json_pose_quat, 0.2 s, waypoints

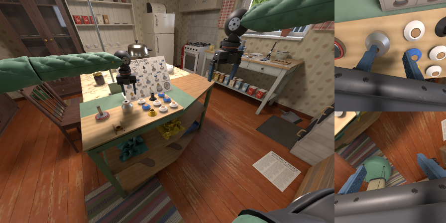R 602 -399 1053, 0 0 -100, 0 -100 0, 110. L 835 71 903, -1 1 -100, 0 -100 -1, 56. Camera 141 -21 1262, 77 -18 -62, -23 -97 0
{"right": {"position": [0.602, -0.399, 1.053], "rotation": [0.000, -1.000, 0.000, 0.001], "gripper": 0.110}, "left": {"position": [0.835, 0.071, 0.903], "rotation": [0.003, -1.000, -0.001, 0.004], "gripper": 0.056}}

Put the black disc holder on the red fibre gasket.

{"right": {"position": [0.602, -0.399, 1.054]}, "left": {"position": [0.858, 0.023, 0.901], "rotation": [0.002, -1.000, -0.001, -0.001], "gripper": 0.053}}
